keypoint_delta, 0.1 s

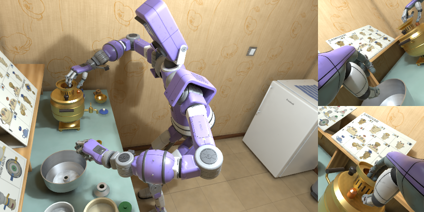R -366 647 1048, -31 87 -37, -62 -48 -61, 40, tips 15 19 124, 24 75 126, 7 75 125, -10 41 65. L -197 708 630, -58 77 28, 69 64 -34, 34, tips 15 -23 124, 24 -71 125, 6 -71 125, -10 -40 66. Base. Camera 909, 9 56 83, 99 -16 0

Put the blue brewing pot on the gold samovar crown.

R500498500497498497503502503t500503501i500497500m500498501r500499501 L500500500497497501503503498t500500500i500500500m500499500r500500500 B500500500
